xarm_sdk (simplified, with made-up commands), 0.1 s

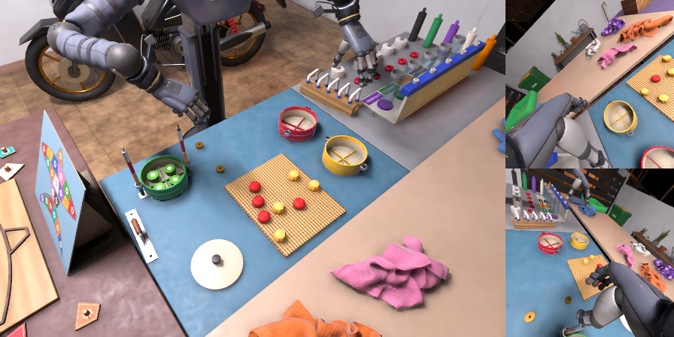R 492 -332 252, -12 18 -98, 71 71 4, 53, tips 15 14 125, 21 81 126, 4 82 126, -12 82 122, -27 76 109. L 630 126 293, 0 0 -100, -100 0 0, 96, tips 15 12 123, 21 -106 124, 4 -106 125, -13 -107 122, -28 -104 102. Base. Camera 1145 -573 818, -53 37 -76, 56 83 1
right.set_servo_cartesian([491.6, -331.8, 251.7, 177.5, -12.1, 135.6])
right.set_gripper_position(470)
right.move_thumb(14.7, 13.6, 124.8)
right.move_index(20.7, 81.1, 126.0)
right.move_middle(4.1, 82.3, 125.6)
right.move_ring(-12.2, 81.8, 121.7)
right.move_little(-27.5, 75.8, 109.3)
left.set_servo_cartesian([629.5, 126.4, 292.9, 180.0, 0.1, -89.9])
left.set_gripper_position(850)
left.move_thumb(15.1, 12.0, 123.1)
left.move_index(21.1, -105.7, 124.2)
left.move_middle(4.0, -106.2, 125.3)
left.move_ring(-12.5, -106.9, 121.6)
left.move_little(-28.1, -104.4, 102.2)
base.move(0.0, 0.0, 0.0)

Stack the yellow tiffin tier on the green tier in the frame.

right.set_servo_cartesian([515.8, -281.3, 249.2, 175.6, -10.5, 136.4])
right.set_gripper_position(311)
right.move_thumb(14.7, 22.4, 124.8)
right.move_index(20.7, 69.6, 126.0)
right.move_middle(4.1, 69.8, 125.6)
right.move_ring(-12.2, 69.8, 121.7)
right.move_little(-27.3, 71.5, 109.4)
left.set_servo_cartesian([629.6, 126.6, 292.8, 180.0, 0.0, -90.0])
base.move(-0.1, 0.0, 0.0)
